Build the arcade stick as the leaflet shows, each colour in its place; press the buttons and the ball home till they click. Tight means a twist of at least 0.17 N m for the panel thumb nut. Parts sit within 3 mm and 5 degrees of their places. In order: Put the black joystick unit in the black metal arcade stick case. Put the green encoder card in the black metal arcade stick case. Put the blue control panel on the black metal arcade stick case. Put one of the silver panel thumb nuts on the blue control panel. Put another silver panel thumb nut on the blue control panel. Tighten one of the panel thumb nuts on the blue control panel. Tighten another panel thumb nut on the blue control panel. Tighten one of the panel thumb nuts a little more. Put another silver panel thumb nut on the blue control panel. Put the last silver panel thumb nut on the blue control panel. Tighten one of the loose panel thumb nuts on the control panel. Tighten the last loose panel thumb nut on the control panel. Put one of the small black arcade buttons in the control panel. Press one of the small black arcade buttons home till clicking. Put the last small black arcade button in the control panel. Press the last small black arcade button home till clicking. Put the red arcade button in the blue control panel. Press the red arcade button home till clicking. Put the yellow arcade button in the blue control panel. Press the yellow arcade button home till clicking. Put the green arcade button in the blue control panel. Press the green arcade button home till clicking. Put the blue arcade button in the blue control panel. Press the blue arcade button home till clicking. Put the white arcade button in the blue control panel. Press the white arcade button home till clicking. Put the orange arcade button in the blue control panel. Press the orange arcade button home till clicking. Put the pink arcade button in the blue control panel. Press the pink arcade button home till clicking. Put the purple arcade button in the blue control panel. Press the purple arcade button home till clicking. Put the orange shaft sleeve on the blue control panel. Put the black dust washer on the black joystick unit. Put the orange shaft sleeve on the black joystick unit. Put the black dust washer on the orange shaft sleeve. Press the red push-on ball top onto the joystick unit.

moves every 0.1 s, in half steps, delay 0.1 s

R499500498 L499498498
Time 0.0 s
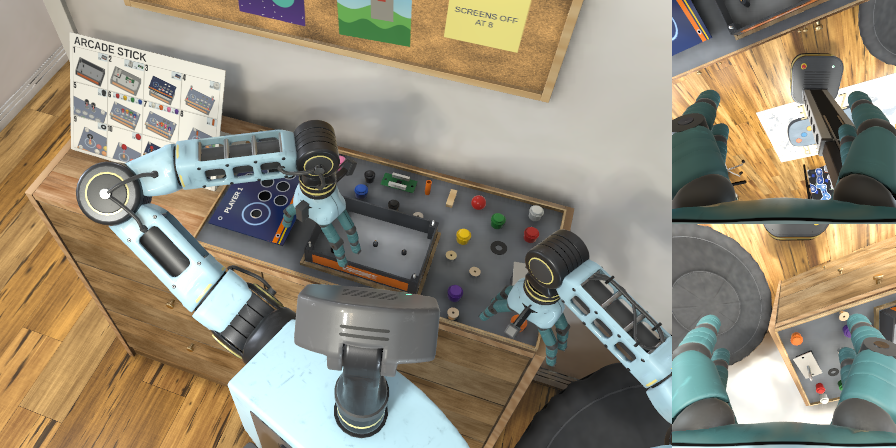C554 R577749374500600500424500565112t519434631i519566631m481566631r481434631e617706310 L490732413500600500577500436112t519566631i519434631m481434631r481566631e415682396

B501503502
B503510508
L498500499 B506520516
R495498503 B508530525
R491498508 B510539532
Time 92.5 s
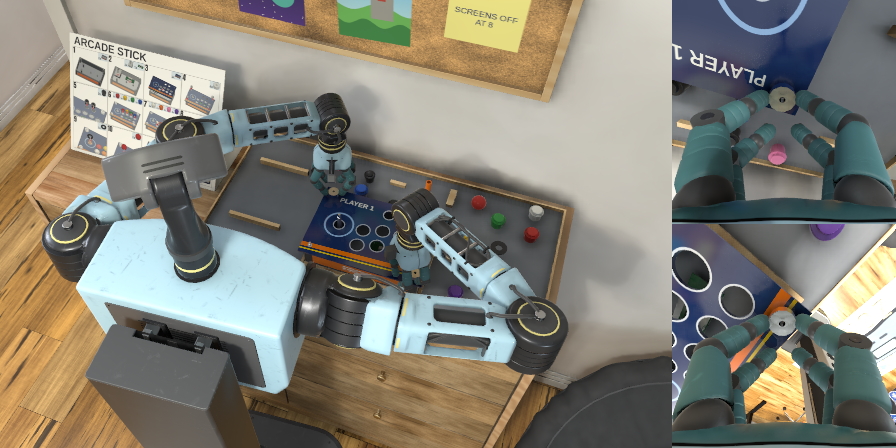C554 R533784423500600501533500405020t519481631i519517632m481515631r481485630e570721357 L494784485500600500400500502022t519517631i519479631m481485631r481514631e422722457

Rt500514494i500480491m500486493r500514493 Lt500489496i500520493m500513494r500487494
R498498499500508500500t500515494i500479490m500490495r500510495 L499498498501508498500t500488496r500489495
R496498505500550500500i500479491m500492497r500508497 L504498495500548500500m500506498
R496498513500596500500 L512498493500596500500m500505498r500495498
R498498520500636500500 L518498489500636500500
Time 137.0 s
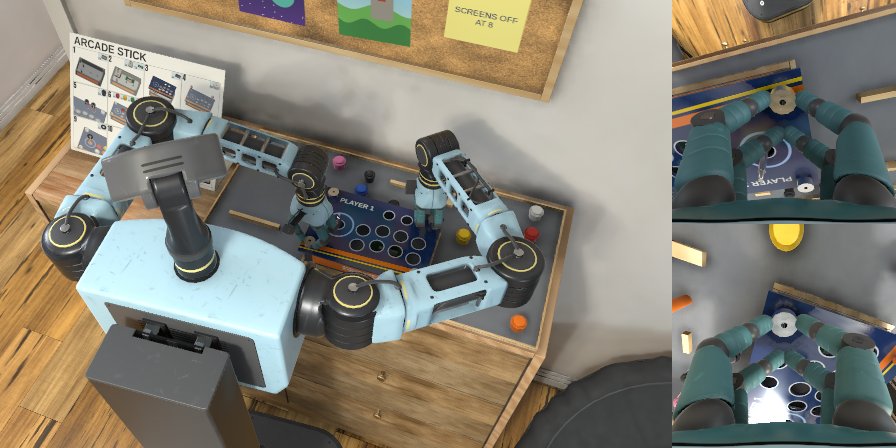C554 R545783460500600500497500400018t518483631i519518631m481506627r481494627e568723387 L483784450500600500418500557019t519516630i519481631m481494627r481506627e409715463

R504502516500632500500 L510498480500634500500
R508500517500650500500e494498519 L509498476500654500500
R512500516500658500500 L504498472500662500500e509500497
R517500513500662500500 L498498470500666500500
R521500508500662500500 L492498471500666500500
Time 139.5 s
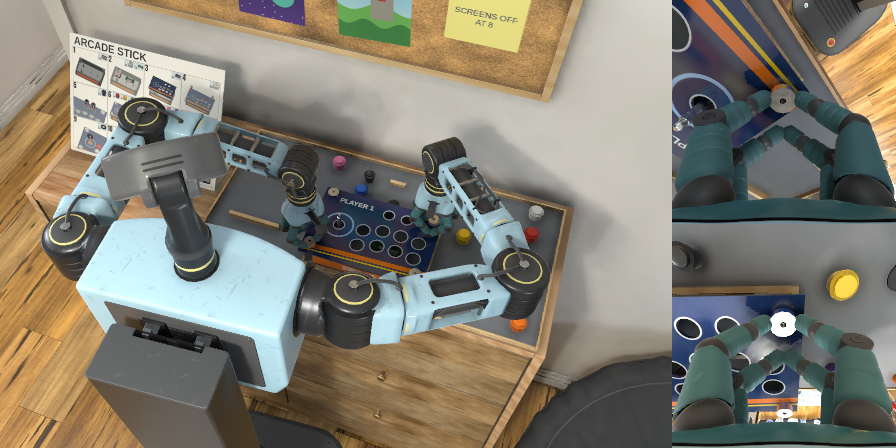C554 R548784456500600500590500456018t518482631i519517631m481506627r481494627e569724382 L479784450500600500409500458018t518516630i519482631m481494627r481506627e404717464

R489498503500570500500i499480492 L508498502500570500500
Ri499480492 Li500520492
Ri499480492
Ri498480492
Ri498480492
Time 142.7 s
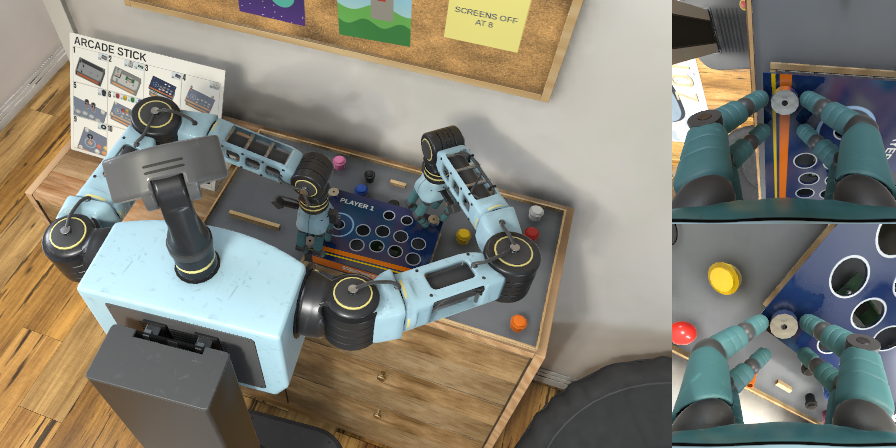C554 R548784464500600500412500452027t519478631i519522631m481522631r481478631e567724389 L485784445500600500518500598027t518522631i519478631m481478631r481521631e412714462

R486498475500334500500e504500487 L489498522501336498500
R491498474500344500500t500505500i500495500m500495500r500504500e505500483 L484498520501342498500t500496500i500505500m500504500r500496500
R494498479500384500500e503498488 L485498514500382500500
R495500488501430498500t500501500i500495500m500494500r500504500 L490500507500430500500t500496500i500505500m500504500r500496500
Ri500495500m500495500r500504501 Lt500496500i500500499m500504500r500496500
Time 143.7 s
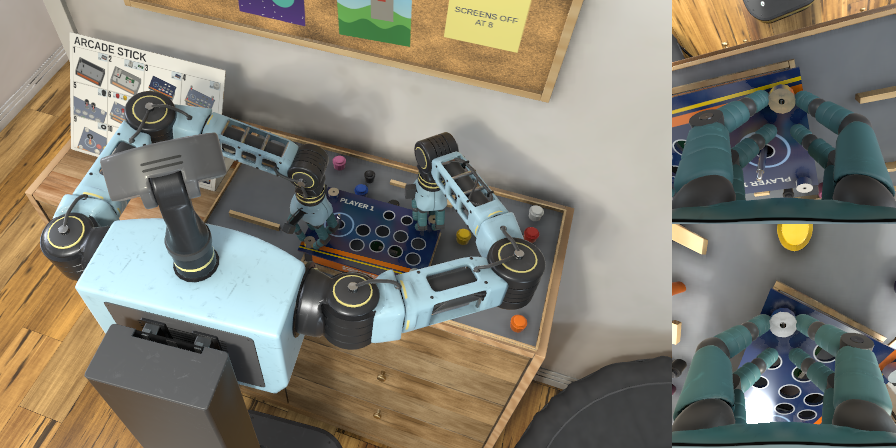C554 R545784459500600500511500401018t519482631i519517631m481510629r481488629e568723386 L483784450500600500416500555020t518517630i519480631m481486630r481513630e409712462

R498496506500550500500t500514495i500480491m500491496 L502498492500548500500t500489496m500510496r500490496
R500496513500596500500 L508498488500596500500i500521492
R503496518500636500500 L510498480500636500500t500493498i500515495m500501500r500498500
R507498519500654500500e494502521 L507498475500654500500t500494498i500513496m500500501r500500501
R511498518500662500500e495498517 L502498471500662500500t500493498i500515495m500502499r500498499
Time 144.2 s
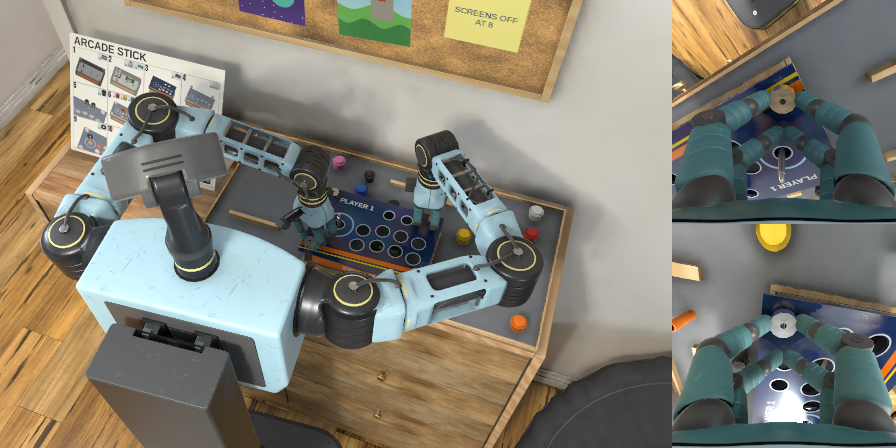C554 R545784461500600500474500403017t518483631i519517631m481505627r481493627e568724388 L485784449500600500442500582018t519516630i519482631m481494627r481506627e411712462

R516496515500664500500e496496513 L498498470500664500500t500491497i500517494m500504498r500496498
R520496510500666500500 L492498471501666498500t500490497i500519493m500507497r500493497
R524496505500666500500 L487498473501666498500t500488495i500520492m500508496r500492496
R523496499500666500500 L482498476500666500500i500519492
R523496494500666500500 L477498479502664501500
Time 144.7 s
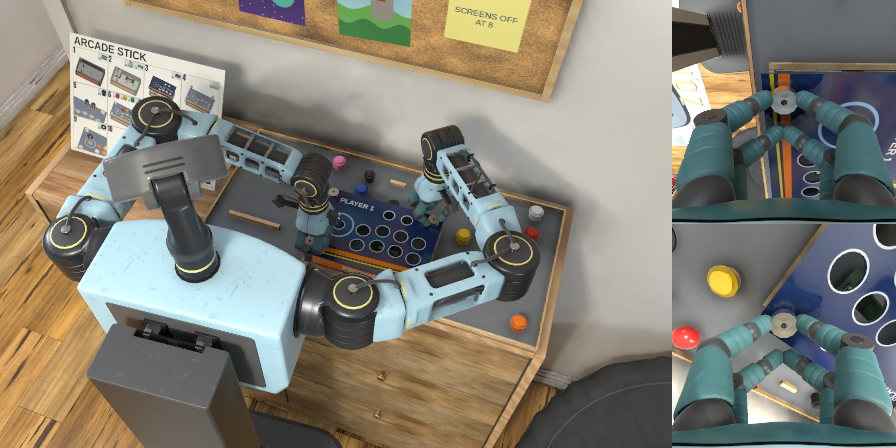C554 R549784464500600500403500477017t518483631i519517631m481505627r481493627e567724390 L485784444500600500545500589018t519517631i519483631m481494627r481506627e411714462

R522496488501666498500e503500488 L473498484502664501500
R520496483500666500500e504498487 L470498487500664500500
R517496478500664500500e506498481 L471498493500666500500
R512496474500664500500e506498479 L469498499500666500500
R506496473500664500500e507500477 L471498506500666500500
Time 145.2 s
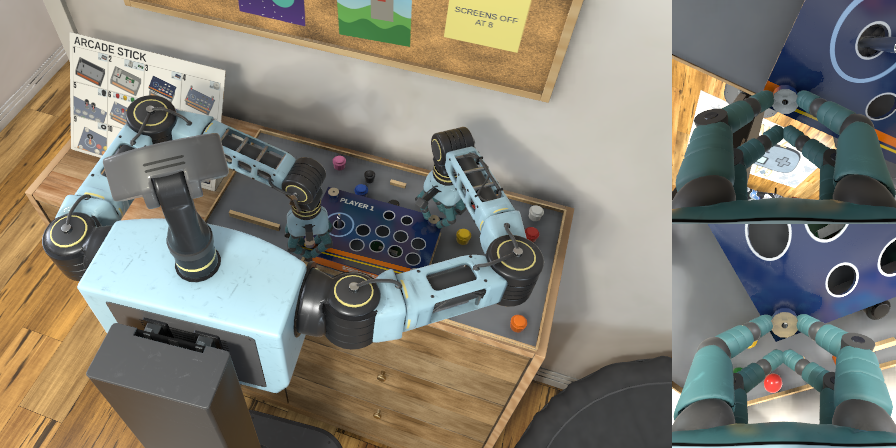C554 R553784463500600500435500576017t518484631i519518631m481505627r481493627e568724387 L481784442500600500600500502018t519518630i519484631m481494627r481506627e408715463

R502496471500666500500e506498479 L472498510500666500500
R496496472500666500500e506498481 L477498514502664501500
R490496472500666500500 L480498517502664501500
R485496475500666500500 L486498521502664501500
R481496478500666500500 L489498522500666500500
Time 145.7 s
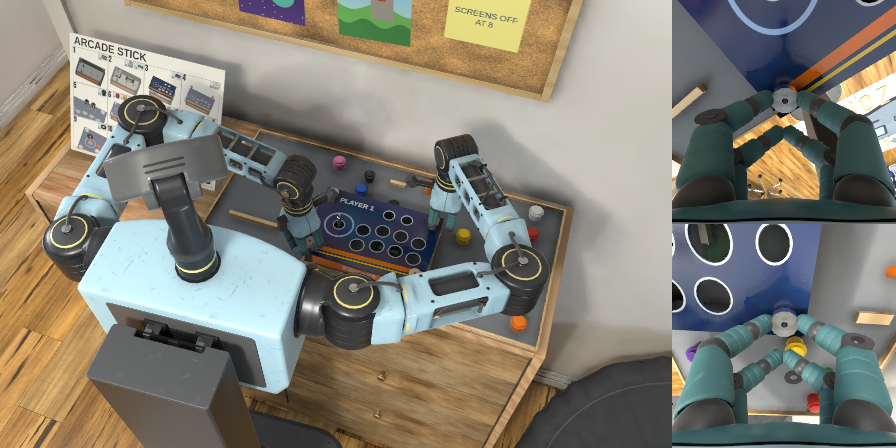C554 R554784458500600500538500593017t519484631i519517631m481505627r481493627e569724383 L477784444500600500548500412017t519518630i519484631m481494627r481506627e404716464

R476496483500666500500t500512495i500478490 L495498524500666500500
R475496486500664500500 L501498523500666500500
R473496492502664501500e499500502 L506498521500666500500
R471496498502666501500e498500508 L511498518502666501500
R472496504502666501500t500514495i500480491e497494516 L515498513502666501500
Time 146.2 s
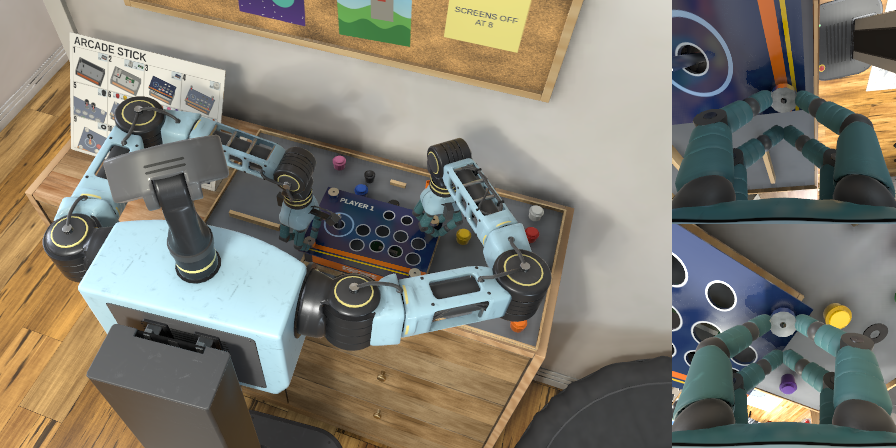C554 R550784455500600500600500510017t519482631i519516631m481505627r481493627e569725381 L477784448500600500444500417017t519517630i519483631m481494627r481506627e403717464

R473496507500658500500e496500520 L518498509502658501500e522502496
R479496506500618500500 L513498506500616500500e516504496
L506496502500570500500e511498497
hold
hold
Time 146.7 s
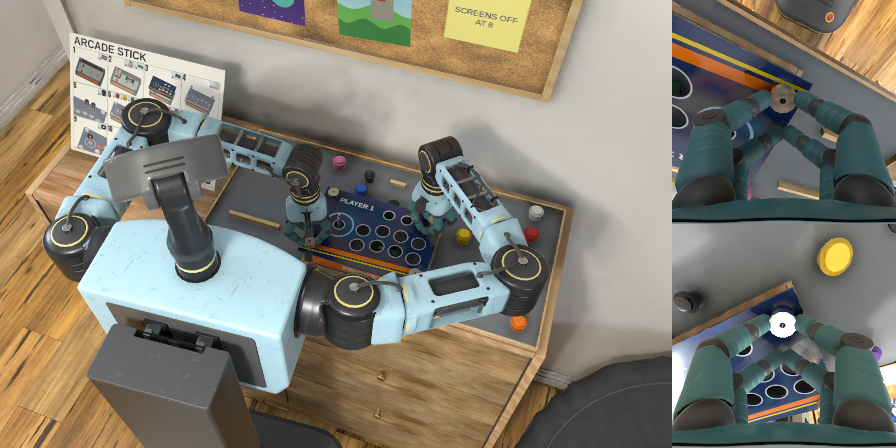C554 R546784457500600500568500427017t519482631i519516631m481505627r481493627e569724383 L481784451500600500400500493017t519516630i519482631m481494627r481506627e406717464

hold
R497496497 L496498501
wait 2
Rt500511496i500485494m500494497r500506497 Lt500492497i501516494m500505497r500495497
R497496497500492500500t500504499i500495498m500498499r500502499 L494496500500490500500t500497499i500505498m500502499r500498499
R502496492501452498500t500499500i500501500m500501500r500499500 L488496499500450500500t500501500i500499500m500499500r500501500
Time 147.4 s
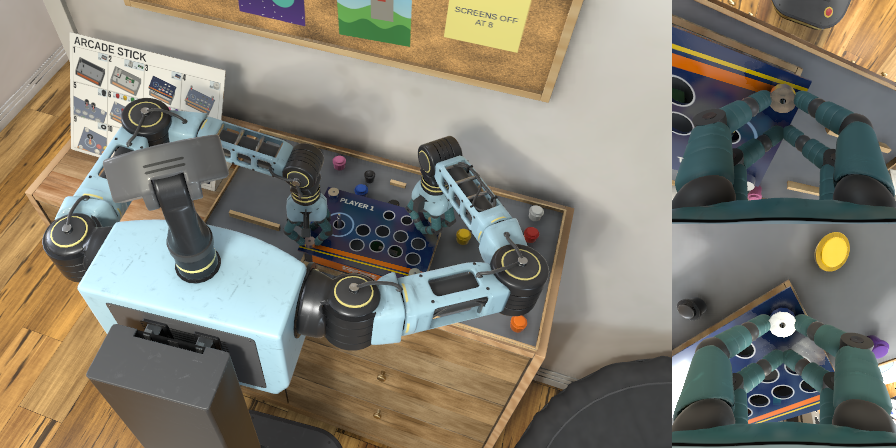C554 R546784457500600500565500424017t519482631i519516631m481505627r481493627e569724383 L481784451500600500400500499018t519516630i519482631m481494627r481506627e406717464

R510496488501404498500t500497500i500503500m500503500r500497500 L480498496500402500500t500503500i500497500m500497500r500503500
R517496486501366498500t500495500i500504500m500505500r500496500 L476498491500364500500t500504500i500497500m500496500r500504500
R520498489500346500500m500504500 L475498486500344500500
R523498494500340500500t500498500 L478500481500338500500t500501500
R523498500500336500500t500501500m500508502r500494502e501496496 L483500478500336500500m500494502r500506502
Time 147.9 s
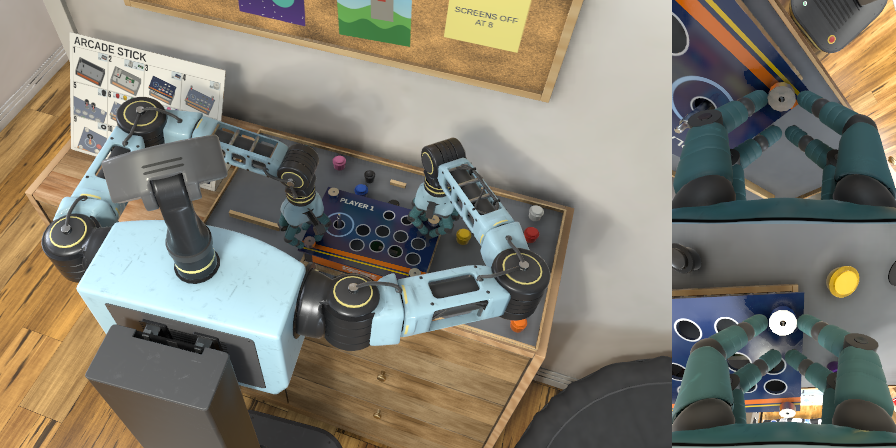C554 R548784455500600500596500472027t519477631i519520631m481509627r481489628e569724381 L478784450500600500418500443026t519520630i519478631m481490627r481509627e404717464

R523498507500334500500i500501500m500509503r500492503e499496502 L488500476500336500500t500501501m500492503r500509503
R522498511501334498500m500509503r500492503e499492512 L493498473500334500500m500491503r500509503
R516498515501334498500m500507502r500494502 L498498472500334500500r500507502e507490498
R513498519501334498500r500496501 L504498474500334500500t500501500m500496501r500505501
R508498521501334498500 L507498475500334500500m500497501
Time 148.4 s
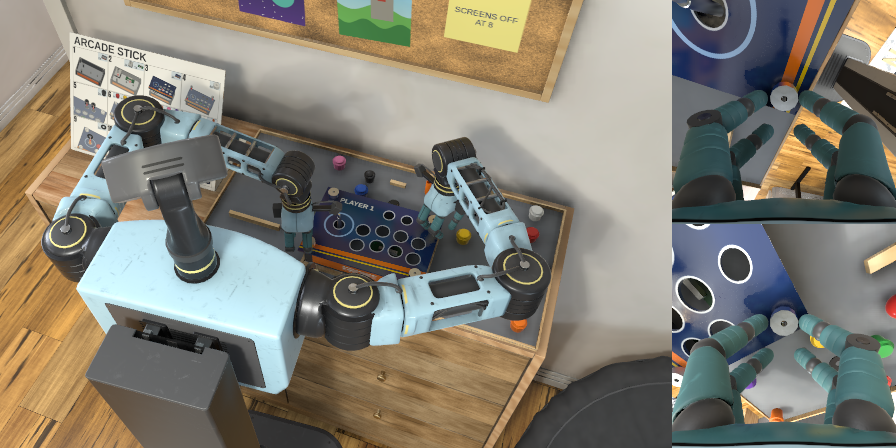C554 R553784457500600500569500572027t519478631i519521631m481519630r481481631e569724381 L476784445500600500512500401027t519521631i519477631m481481630r481519630e403716464

R503498524501336498500 L513500477501334498500
R497498524501336498500 L518500482501336498500
R491498524499334498500 L520500487501336498500
R486498521499334498500 L523498492500336500500
R480498519498334499500e492496529 L524498497500334500500
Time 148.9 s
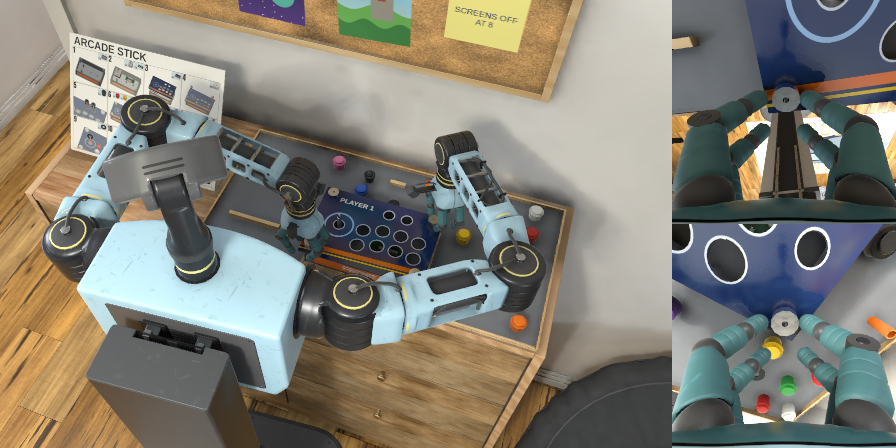C554 R554784461500600500468500595027t519478631i519522631m481521631r481479631e568724386 L479784442500600500594500465028t519522631i519477631m481478631r481522631e407715463

R477498514500334500500 L522498502500334500500
R474498509500336500500 L521498508501334498500
R474498505501336498500 L517498513501334498500
R471498498501336498500 L514500517501334498500
R473498494501334498500 L508500521500336500500
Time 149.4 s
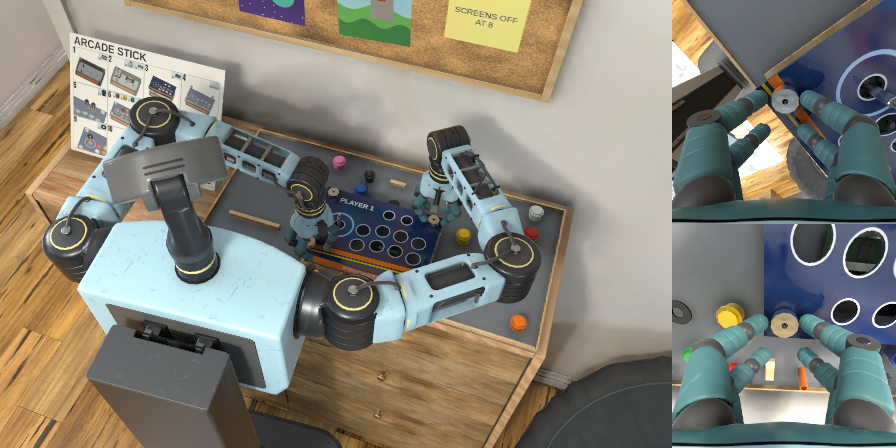C554 R551784464500600500401500515027t519478631i519522631m481521631r481479631e567724389 L484784443500600500574500567028t519522631i519477631m481478631r481522631e411715462

R472498488500334500500e500496500 L503500524500336500500e505490497
R475498484500334500500e501496496 L499498525500336500500
R479498479500334500500e503496490 L493498525501334498500
R485498475500336500500e504498487 L489498522501334498500
R489498474500344500500t500505500i500495500m500496500r500505500e505498485 L484498520501342498500t500496500i500505500m500505500r500496500
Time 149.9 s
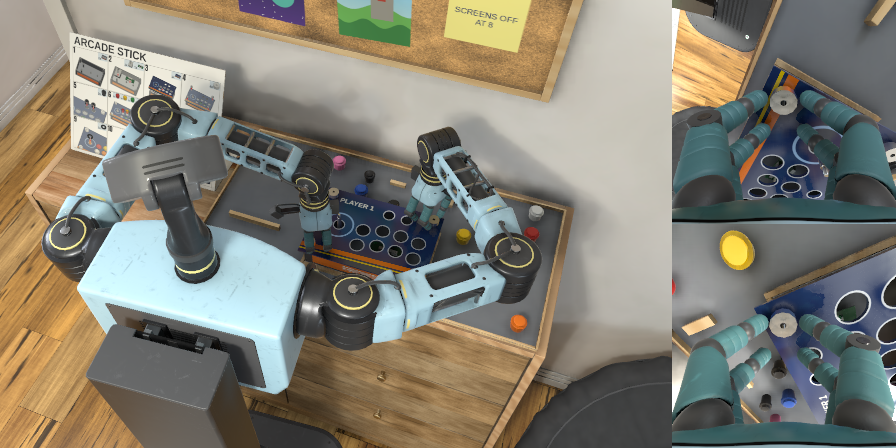C554 R546784463500600500441500419027t519478631i519522631m481521631r481479631e567724389 L485784447500600500475500597028t519522631i519477631m481478631r481522631e411713461

R494498479501384498500e504500487 L486500513500384500500
R495498488501430498500t500506500m500496500e501500496 L490500507500430500500t500496500i500505500m500505500r500496500
R498498493t500500499i500495500m500496500r500504500e499500502 Lt500496501i500500499m500505500r500496501
Rt500503499i500499500m500499500r500501500e499500504 L496498501t500496500r500496500
Rt500507497i500492497m500493497r500507497 Lt500498499i500507498m500504498r500496499
